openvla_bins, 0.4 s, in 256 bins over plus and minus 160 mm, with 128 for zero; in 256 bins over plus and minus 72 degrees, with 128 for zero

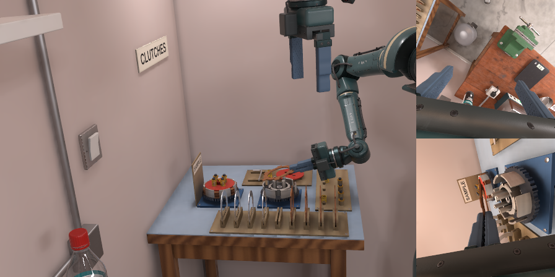R 275 97 1600, -91 27 31, 35 91 23, 2. L 175 -105 861, 9 95 31, 18 29 -94, 110. Base. Camera 724, -9 -95 -31

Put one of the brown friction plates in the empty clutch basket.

129 131 130 128 128 129 0 128 128 128 128 128 128 255 128 128 128
